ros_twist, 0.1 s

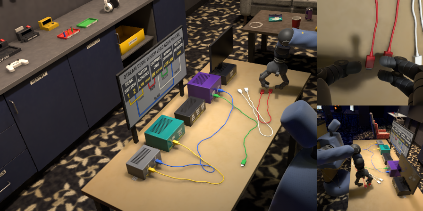R 649 -527 840, 16 7 -98, 82 55 17, 31, tips 0 -27 159, 15 26 160, -15 26 160. Base. Camera -437 959 2022, 69 -44 -57, -61 -78 -13

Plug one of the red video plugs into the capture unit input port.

twist: {linear: {x: -0.004, y: 0.027, z: -0.092}, angular: {x: 0.00, y: 0.00, z: 0.00}}
gripper: {position: 0.031}
thumb: {thumb_x: 0.000, thumb_y: 0.000, thumb_z: 0.000}
index: {index_x: 0.000, index_y: 0.000, index_z: 0.000}
middle: {middle_x: 0.000, middle_y: 0.000, middle_z: 0.000}
cmd_vel: {linear: {x: 0.000, y: 0.000}, angular: {z: 0.00}}
